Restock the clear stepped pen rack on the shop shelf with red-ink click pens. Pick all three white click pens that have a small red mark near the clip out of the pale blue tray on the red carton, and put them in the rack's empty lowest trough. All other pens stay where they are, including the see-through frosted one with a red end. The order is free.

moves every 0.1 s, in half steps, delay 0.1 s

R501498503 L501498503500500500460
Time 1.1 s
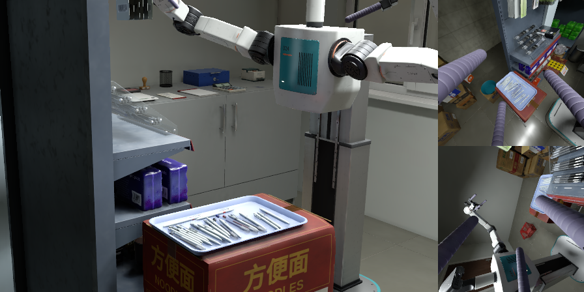C514 R454504764544537418413541472116e469528890 L573501638410544508505492600116e677548677

L491512504498498499460
L477536505495496497460
L463558505493496496460
L451572505493494496460
L449580506491492495460
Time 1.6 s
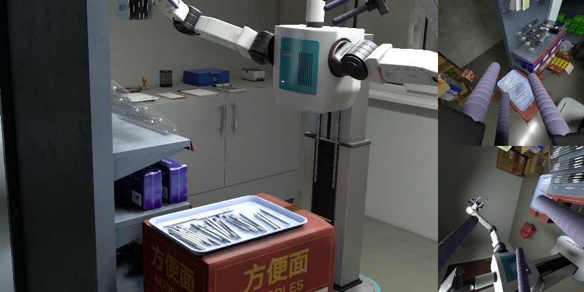C514 R454504764544537418413541472116e469528890 L565514638411546502501496600037e679552678

L449582506489492494477
L449582506491492495500
L446582507491494495500
L447582505492494493500
L447582505492492493500
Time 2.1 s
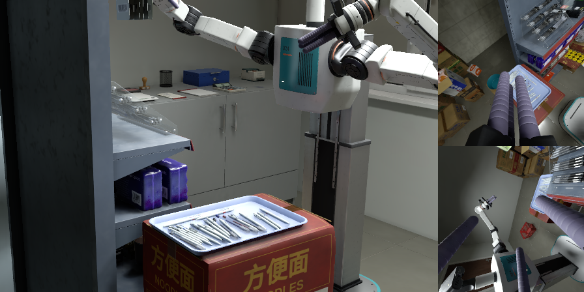C514 R454504764544537418413541472116e469528890 L550537639415551493494505600014e680556679

L449582506490492492500
L449582506490492492500
L447582505492492493500
L447582505492492493500
L449584506492492493500
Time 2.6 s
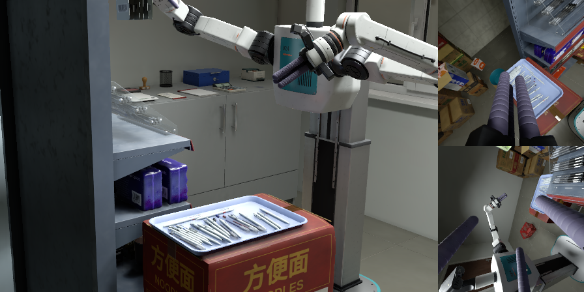C514 R454504764544537418413541472116e469528890 L534561640419556482488513598014e677553677

L449582506492492493500
L447582505491492491500
L447582505491492491500
L447582505493492492500
L448582503493492492500
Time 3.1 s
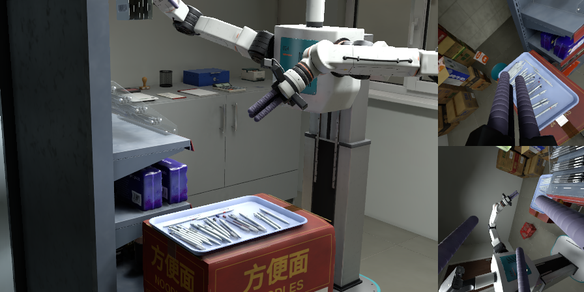C514 R454504764544537418413541472116e469528890 L521583641425561474483521596014e668546672

L448582503493492492500e422472468
L450582504493492492500
R504498502 L448582503493492492500
L448582503493492492500
L448582503494492490500
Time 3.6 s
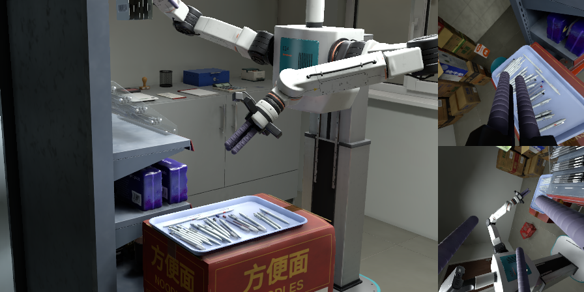C514 R454504764544537418413541472116e469529890 L504609643433565465478528593014e641538663

L448580503494490490500
L448580503496490491500
L450580504495492493500
L455570503495494493500
L462556502497494494500
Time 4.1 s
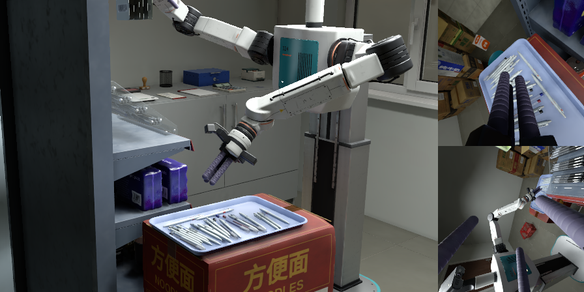C514 R453504764544537418413541472116e469529890 L491630644441569458475533591014e619540660

L477534501497494496500
L493512501
hold
hold
hold
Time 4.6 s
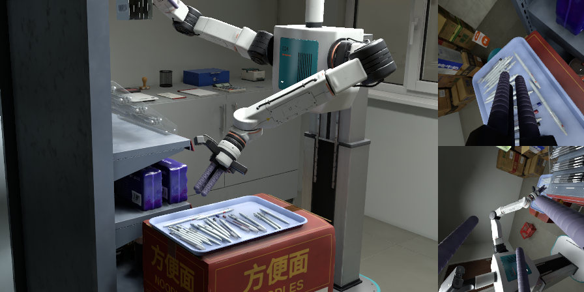C514 R454504764544537418413541472116e469529890 L487636644444570455473535589014e608543661

hold
hold
L503496499
hold
hold
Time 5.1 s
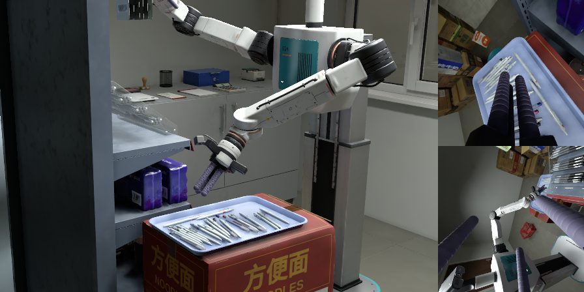C514 R454504764544537418413541472116e469529890 L487636644444570455473535589014e608543661

hold
L500502500
L487518499
L472536501
L464552499500502500500
L462558498
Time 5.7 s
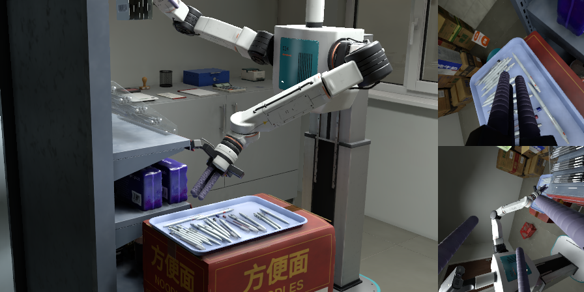C514 R454504764544537418413541472116e469529890 L482642644444570455473535590014e601548662

L471554498
L482548499500500500500
L492536498
L496524498
L501512498
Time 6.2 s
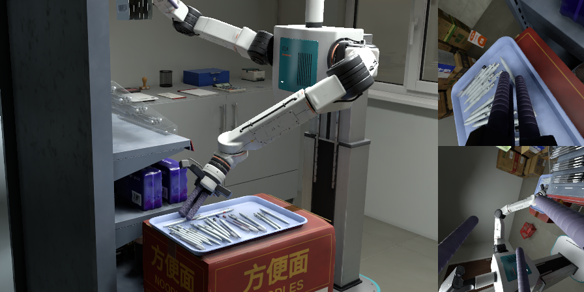C514 R454504764544537418413541472116e469529890 L476656643445571456474535590014e593556664

hold
L503500499
hold
hold
hold
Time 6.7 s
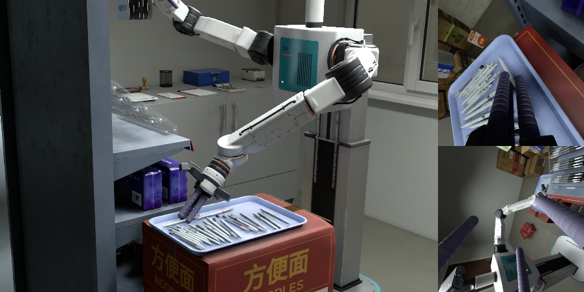C514 R454504764544537418413541472116e469529890 L476656643444570456474535590014e593556664

L503502499500500500496
hold
L503504499
hold
hold
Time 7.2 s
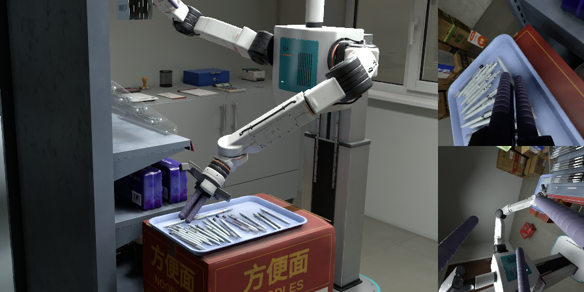C514 R454504764544537418413541472116e469529890 L476656643444570456474536590011e593556664

hold
L500496500500500500497
L500486500e500500500
L501470498500500500495
L504458500
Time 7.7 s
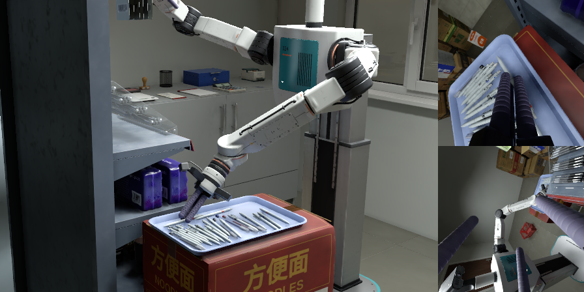C514 R453504764544537418413541472116e469528890 L476655643445570456474536590010e594555664

L504452502500500500510
L502454501
L501472498
L502492501500500500493
hold
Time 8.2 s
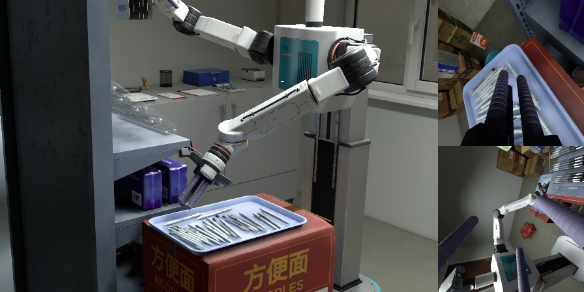C514 R454504764544537418413541472116e469528890 L476645643445570456474536590020e596550663

hold
hold
hold
L499516506500500500505
L494534511
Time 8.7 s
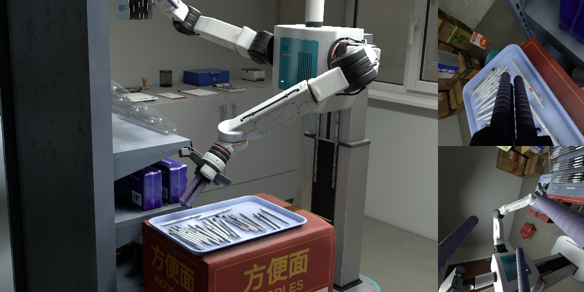C514 R454504764544537418413541472116e469528890 L476646643445570456474536590010e595551664

L493540508499498502500
L495536504
L498526499
L501516498
L502508501
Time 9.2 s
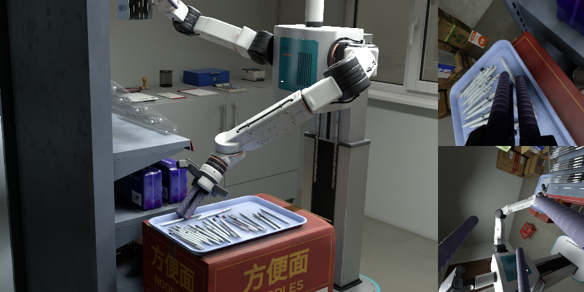C514 R453504764544537418413541472116e469528890 L474655644445570455473536589015e591557665

hold
L502500501
hold
hold
hold
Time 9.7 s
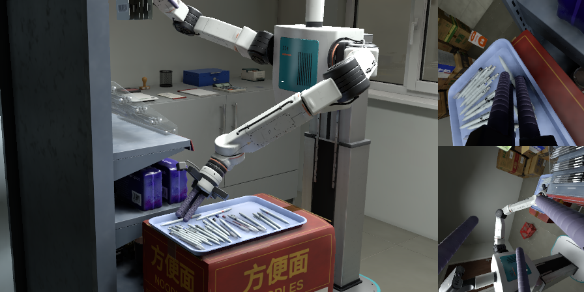C514 R454504764544537418413541472116e469528890 L474656644445570455473536589014e591557665

L502500501500500500496
L503502499
hold
hold
hold
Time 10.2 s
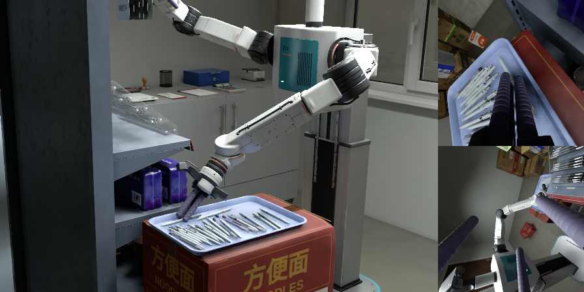C514 R454504764544537418413541472116e469528890 L474656644445570455473536589011e591557665

hold
hold
L502502501
hold
hold
hold
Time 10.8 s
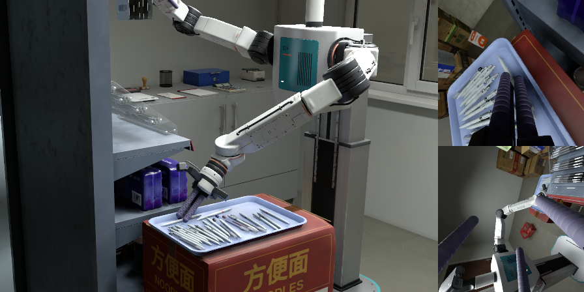C514 R454504764544537418413541472116e469528890 L474657644445570455473536589011e591557665

hold
L503502499
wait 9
L501502498500500500504
L501500498
hold
L502500501
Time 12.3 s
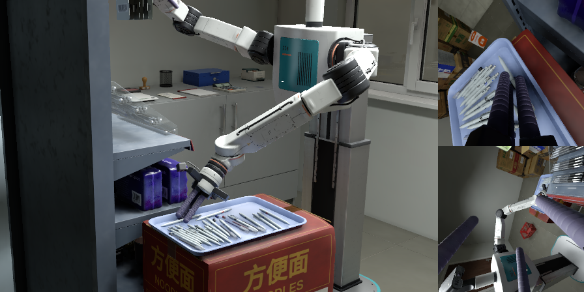C514 R454504764544537418413541472116e469528890 L474657644445570455473536589014e591557665

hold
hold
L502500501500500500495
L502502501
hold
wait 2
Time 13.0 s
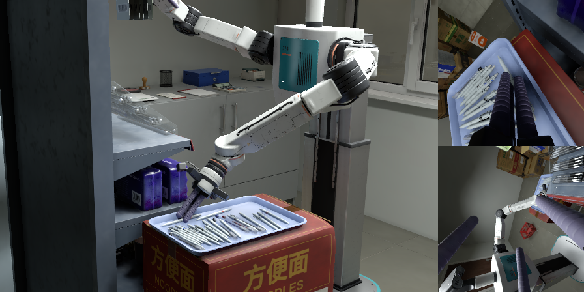C514 R454504764544537418413541472116e469528890 L474657644444570455473536589011e591557665

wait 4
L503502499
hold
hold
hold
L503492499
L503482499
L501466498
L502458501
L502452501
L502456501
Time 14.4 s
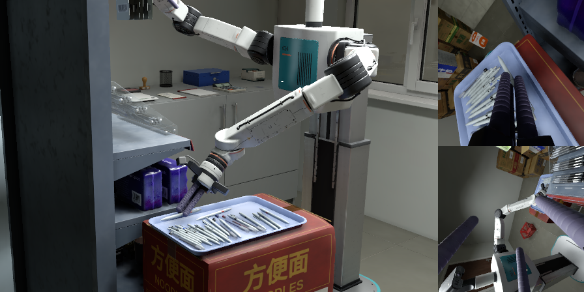C514 R454504764544537418413541472116e469528890 L474651644444570455473536589011e593553664

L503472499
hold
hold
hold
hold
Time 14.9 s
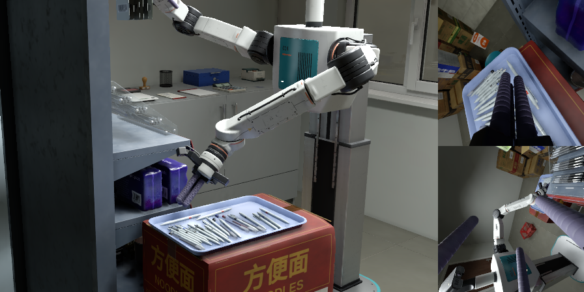C514 R454504764544537418413541472116e469528890 L474645644445570455473536589009e594550664

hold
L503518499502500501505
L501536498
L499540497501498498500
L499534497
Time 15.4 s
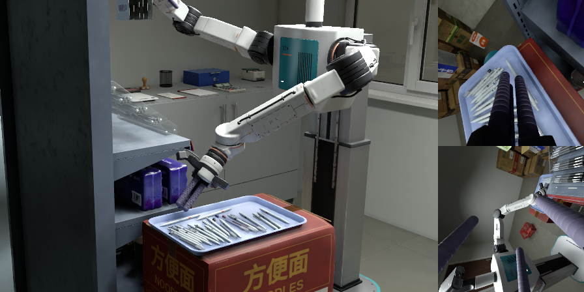C514 R454504764544537418413541472116e469528890 L474650644445570455472535589014e592553665

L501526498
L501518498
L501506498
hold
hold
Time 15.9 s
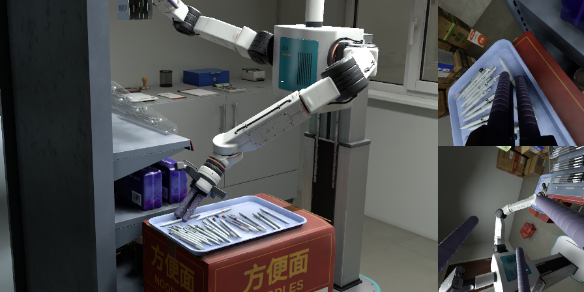C514 R454504764544537418413541472116e469528890 L473656643446571455472535589014e590556665

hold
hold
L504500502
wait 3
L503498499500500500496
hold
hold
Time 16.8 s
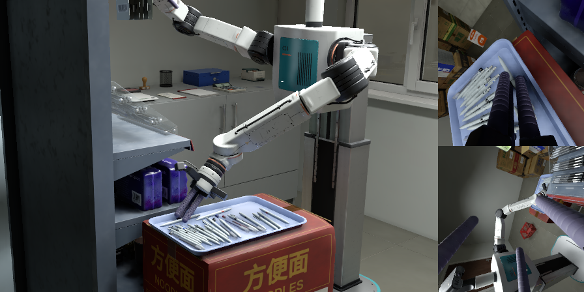C514 R454504764544537418413541472116e469528890 L473656643446571455472535589010e590556665

hold
hold
L504498502
hold
L504502500
L503504499
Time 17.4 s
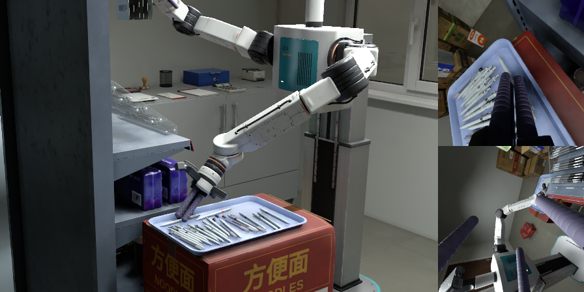C514 R454504764544537418413541472116e469528890 L473656644446571455472535589010e590556665

L503506499
hold
hold
hold
L503500499
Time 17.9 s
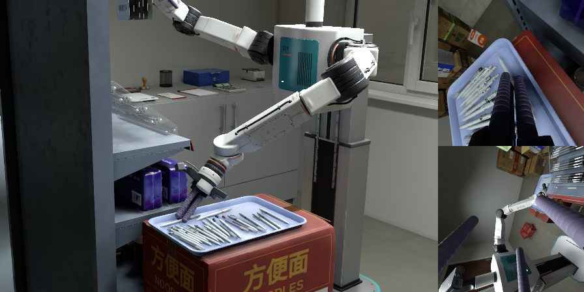C514 R454504764544537418413541472116e469528890 L473657644445571455472535589011e590557665

L503494499
L502490501
L502484501
L504482500
L503482499
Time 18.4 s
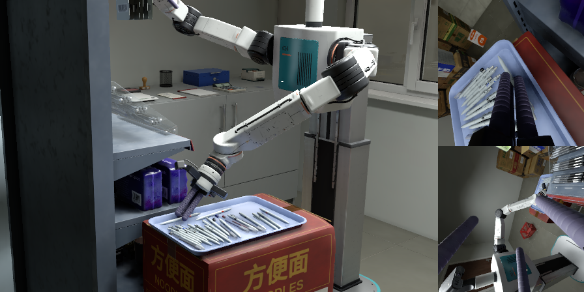C514 R453504764544537418413541472116e469528890 L473655644446571455472535589011e591555665

L502488501
hold
hold
hold
L492494493492500510500
L481490485487500516500
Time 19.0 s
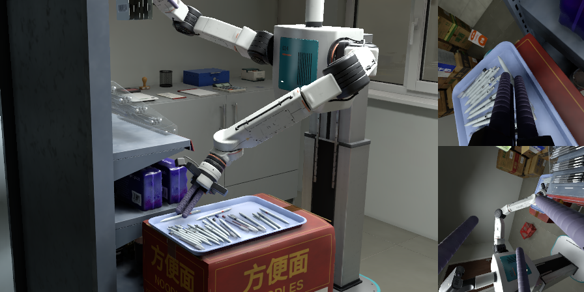C514 R454504764544537418413541472116e469528890 L473653643445570454472536589011e591555665

L471492477486500517500
L462494474489500517500
L468502475492500510500
L476506482
L489508491
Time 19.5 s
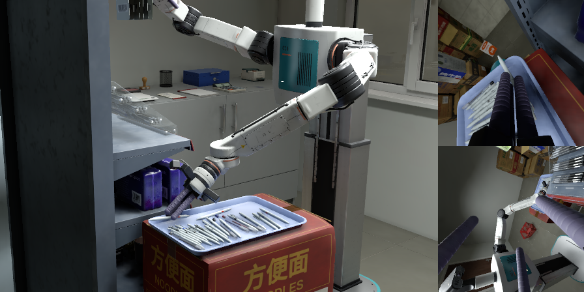C514 R453504764544537418413541472116e469528890 L464652637437558448467541585011e587562667

L497506496
L501506498
L503508499
L503508499
hold
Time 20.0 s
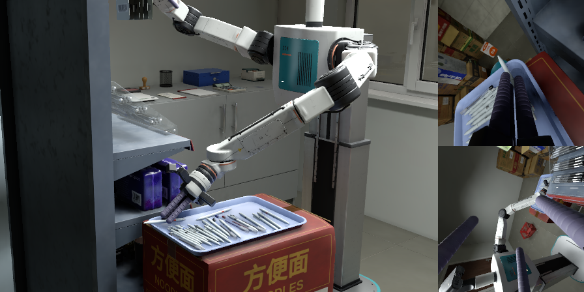C514 R454504764544537418413541472116e469528890 L463654636437557448467541585011e586563668

hold
hold
L503498499500500500500
hold
hold
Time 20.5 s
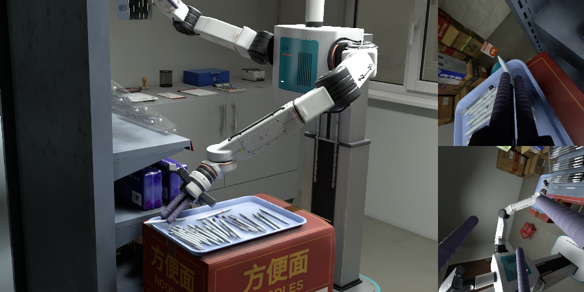C514 R453504764544537418413541472116e469528890 L463654636437557448467541585011e586563668

hold
hold
L503498499
hold
hold
